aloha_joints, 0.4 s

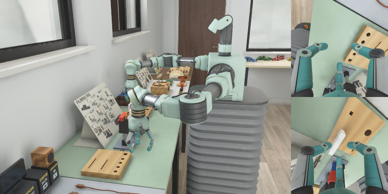R joints 88 30 -92 68 -123 104 4, 614 -228 121, 0 0 -100, -100 -1 0, 47, tips 0 -31 147, 27 16 147, -27 16 146. L joints 77 76 -81 115 119 -106 -54, 395 414 119, 0 0 -100, 59 81 0, 70, tips 0 43 147, 37 -21 147, -37 -21 146. Torso joints 427. Base. Camera 127 1389 670, 22 -93 -30, -97 -23 -2
[1.345, 1.330, -1.419, 2.008, 2.078, -1.847, -0.944, 0.49, 0.000, 0.043, 0.147, 0.037, -0.021, 0.147, -0.037, -0.021, 0.146, 1.533, 0.528, -1.611, 1.179, -2.144, 1.808, 0.078, 0.33, 0.000, -0.031, 0.147, 0.027, 0.016, 0.147, -0.027, 0.016, 0.146, 0.427, 0.000, 0.000, 0.000]

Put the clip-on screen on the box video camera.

[1.345, 1.331, -1.419, 2.008, 2.078, -1.847, -0.944, 0.50, 0.000, 0.043, 0.147, 0.037, -0.021, 0.147, -0.038, -0.021, 0.146, 1.483, 0.517, -1.607, 1.152, -2.151, 1.757, 0.088, 0.29, 0.000, -0.027, 0.147, 0.023, 0.014, 0.147, -0.024, 0.014, 0.146, 0.427, 0.000, 0.000, 0.000]
